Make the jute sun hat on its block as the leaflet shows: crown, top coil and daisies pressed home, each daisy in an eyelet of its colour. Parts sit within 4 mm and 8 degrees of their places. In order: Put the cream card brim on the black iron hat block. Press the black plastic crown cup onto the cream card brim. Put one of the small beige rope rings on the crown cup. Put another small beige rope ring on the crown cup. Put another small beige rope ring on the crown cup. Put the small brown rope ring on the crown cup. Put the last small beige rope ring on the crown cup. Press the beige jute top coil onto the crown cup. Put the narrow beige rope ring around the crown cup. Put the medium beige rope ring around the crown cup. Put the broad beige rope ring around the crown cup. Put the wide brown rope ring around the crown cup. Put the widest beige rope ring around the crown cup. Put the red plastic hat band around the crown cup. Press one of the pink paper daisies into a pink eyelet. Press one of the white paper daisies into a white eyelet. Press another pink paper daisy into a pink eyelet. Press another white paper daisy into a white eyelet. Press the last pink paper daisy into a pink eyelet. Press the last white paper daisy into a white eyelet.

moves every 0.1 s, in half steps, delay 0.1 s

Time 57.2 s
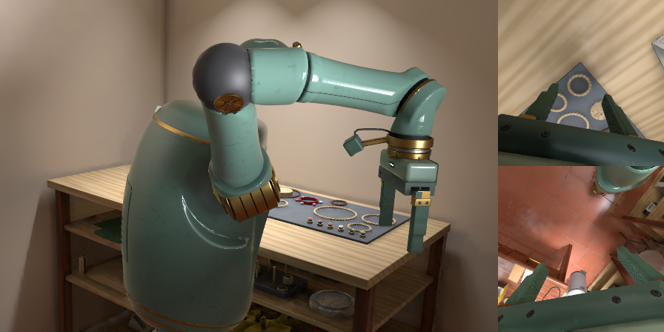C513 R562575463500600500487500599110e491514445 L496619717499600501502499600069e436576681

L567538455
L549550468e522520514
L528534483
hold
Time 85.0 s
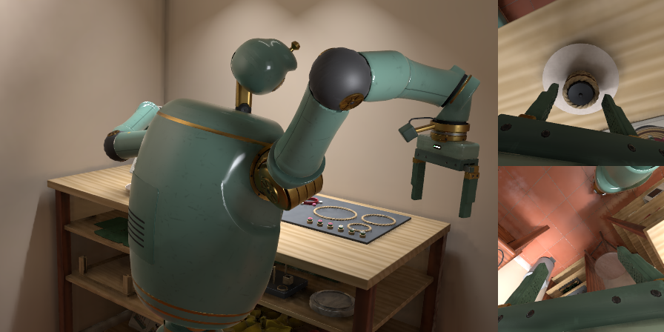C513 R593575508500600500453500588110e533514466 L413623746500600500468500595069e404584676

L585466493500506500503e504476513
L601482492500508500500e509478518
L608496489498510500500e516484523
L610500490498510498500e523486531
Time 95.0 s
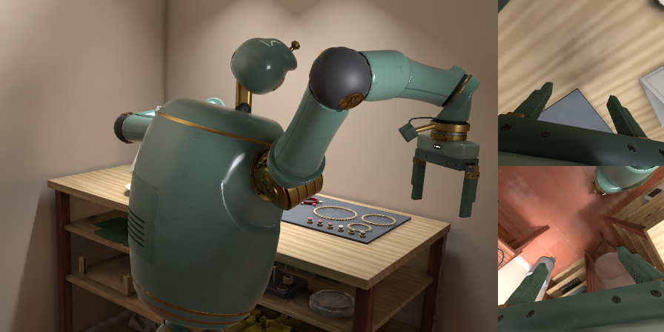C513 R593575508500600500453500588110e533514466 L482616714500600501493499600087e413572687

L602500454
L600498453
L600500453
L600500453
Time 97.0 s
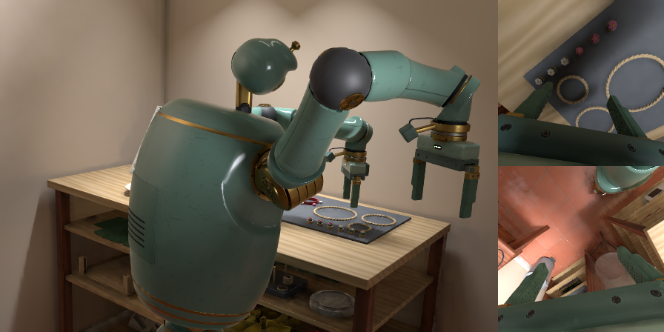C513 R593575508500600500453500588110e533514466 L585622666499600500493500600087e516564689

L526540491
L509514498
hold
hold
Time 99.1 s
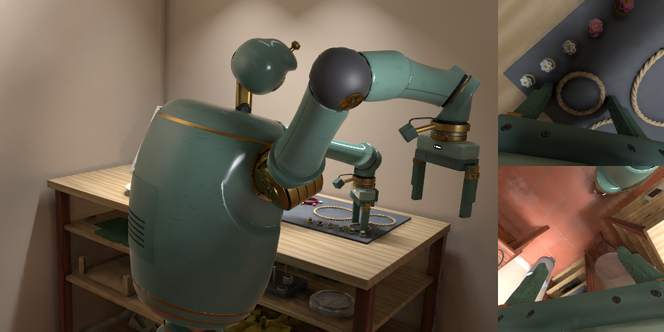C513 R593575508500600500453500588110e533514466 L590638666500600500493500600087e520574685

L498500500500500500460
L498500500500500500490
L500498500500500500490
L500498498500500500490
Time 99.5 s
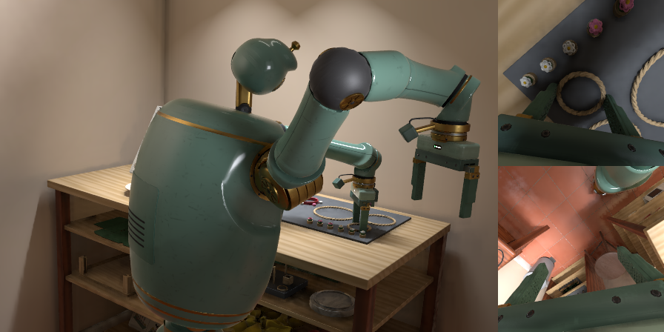C513 R593575508500600500453500588110e533514466 L590638666500600500493500600073e521574685

hold
hold
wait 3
L498478502
L498452502
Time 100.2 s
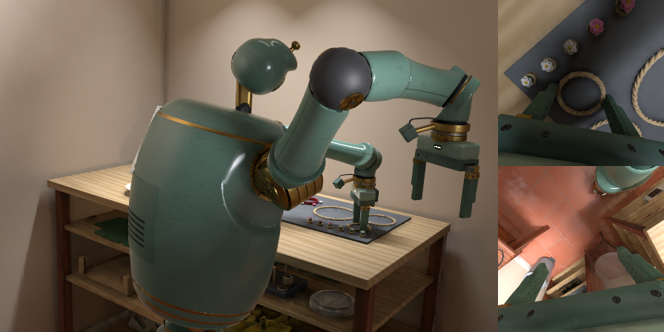C513 R593575508500600500453500588110e533514466 L590638666500600500493500600073e520573686

L487424506
L473410511
L445422524
L420448536
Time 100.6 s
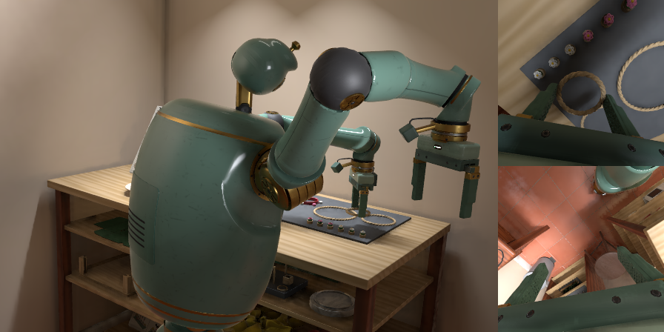C513 R593575508500600500453500588110e533514466 L586621667501600500494500600073e514563691

L405474543
L398492546
L396498546
L396500546
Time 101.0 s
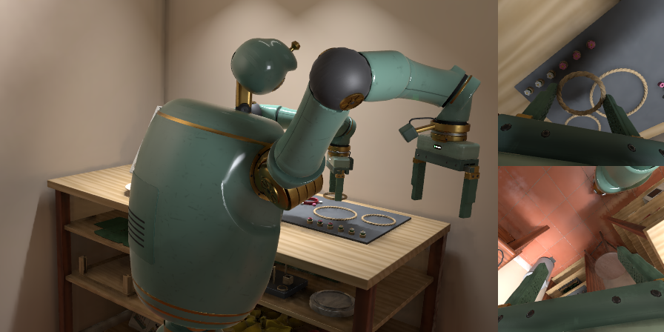C513 R593575508500600500453500588110e533514466 L565617677501600500493500600073e494561703

L396500546
L396500548
L396500548
L396500546
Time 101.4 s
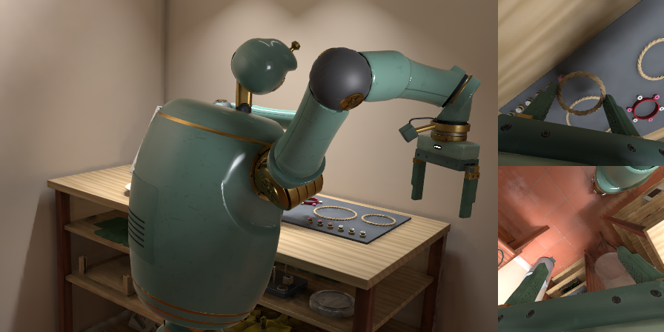C513 R593575508500600500453500588110e533514466 L543617687501600500493500600073e470563708

L396500546
L396500546
L396500546
L398500546
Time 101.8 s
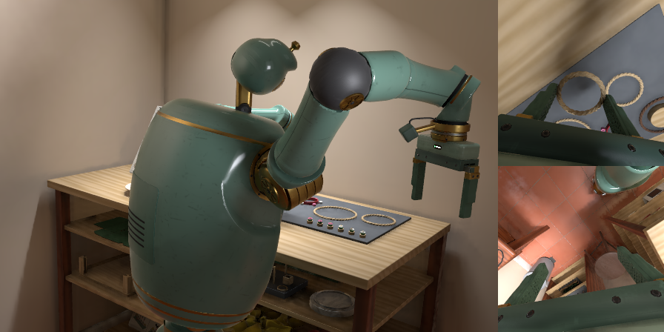C513 R593575508500600500453500588110e533514466 L521617697501600500494500600073e446565705

L398500546
L396500548
L396500548
L396500546e418520450
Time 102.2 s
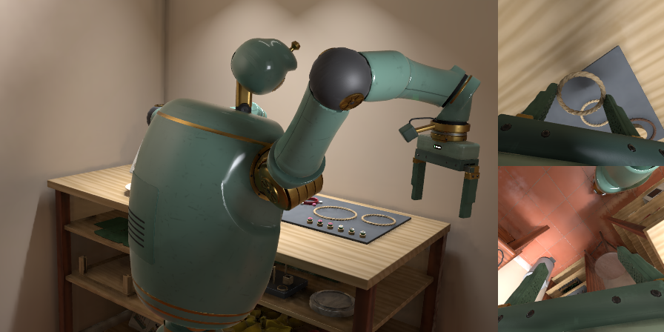C513 R593575508500600500453500588110e533514466 L499617707501600500494500600073e425568696

L396500546e425522445
L398500548e436522448
L396500548e446518449
L396498546e452518450
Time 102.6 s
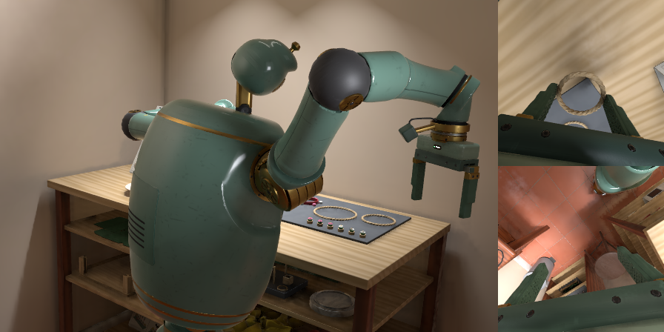C513 R593575508500600500453500588110e533514466 L477617717501600500494500600073e411573685

L396500546e460520454
L396500548e470518462
L396500548e476514467
L396500548e481514472
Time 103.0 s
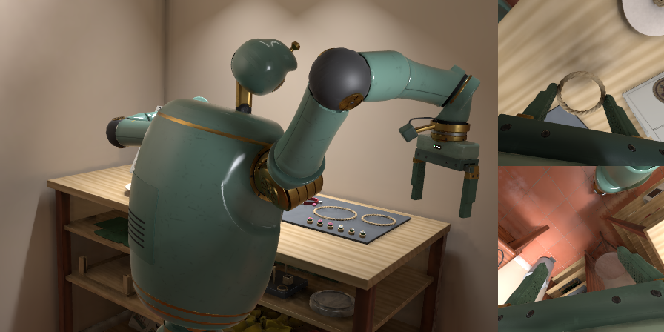C513 R593575508500600500453500588110e533514466 L455617727501600499494501600073e404576676

L396498548e488516479
L396500548e494518487
L396500548e499518494
L398500548e505514505
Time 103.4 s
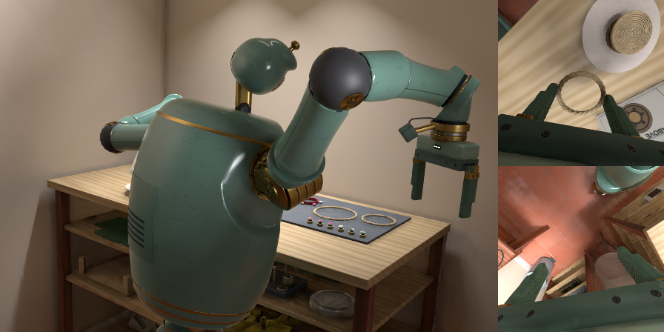C513 R593575508500600500453500588110e533514466 L433617737501600499494501600073e402580674

L400506545e511514508
L412514539e514516513
L447516525
L480514509
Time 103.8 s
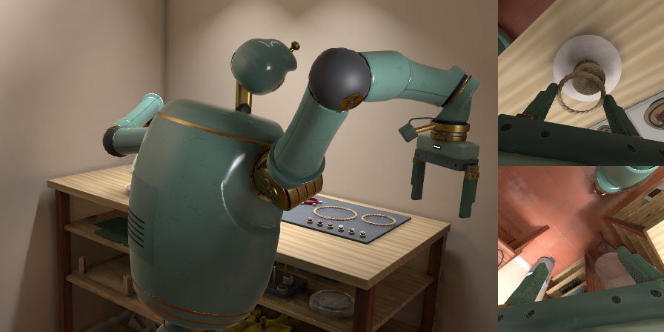C513 R593575508500600500453500588110e533514466 L414619745501600499493501600073e405583676

hold
L498500500502500500500
hold
hold
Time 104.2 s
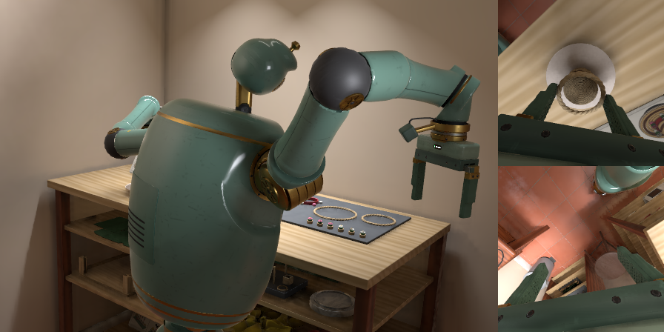C513 R593575508500600500453500588110e533514466 L413620746500600500493500600073e405584676

L500500500
hold
hold
L498500498
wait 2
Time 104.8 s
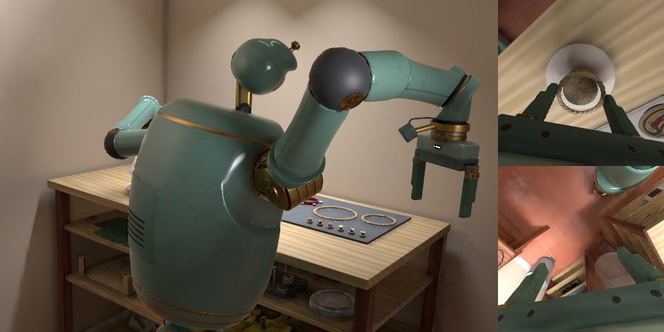C513 R593575508500600500453500588110e533514466 L413620746500600500493500600073e404584676

hold
L500506500
L500514500
L500518500
L500518500
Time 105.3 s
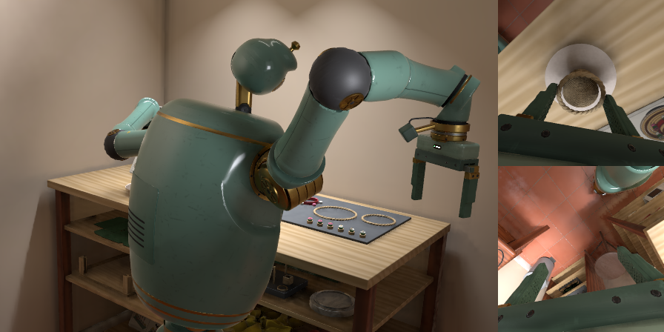C513 R593575508500600500453500588110e533514466 L413623746500600500493500600073e405585675

L500516498
L500518498
L498528500e505520497
L500538500e508528499
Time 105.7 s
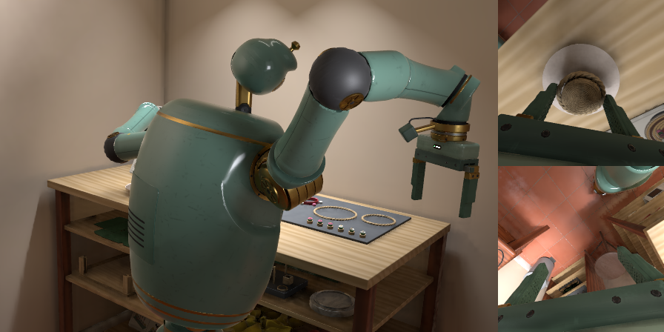C513 R593575508500600500453500588110e533514466 L413628745500600500493500600073e405588675

L500540500
L498534500
L498520500
hold
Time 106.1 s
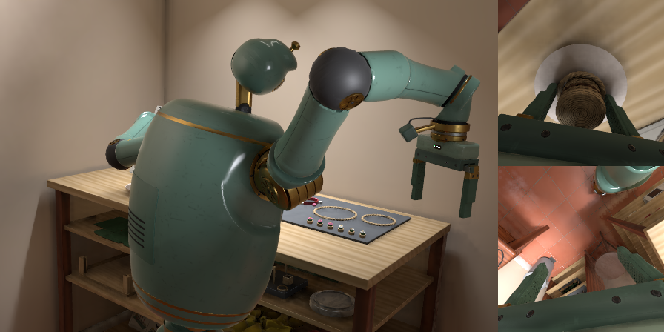C513 R593575508500600500453500588110e533514466 L413635746500600500493500600073e406592674

hold
hold
L500500500500500500514
L500500500500500500513
L500500500
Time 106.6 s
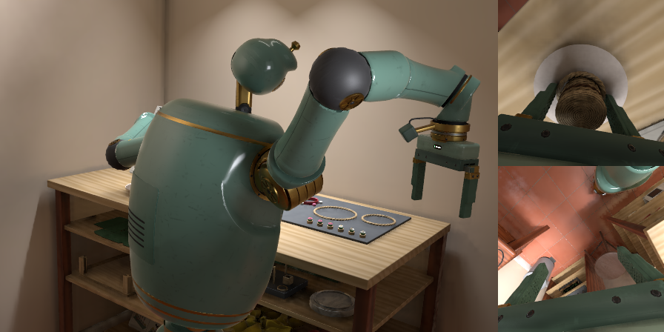C513 R593575508500600500453500588110e533514466 L413635745500600500493500600087e406592674

hold
L500488500
L500466500
L500446500e495472507
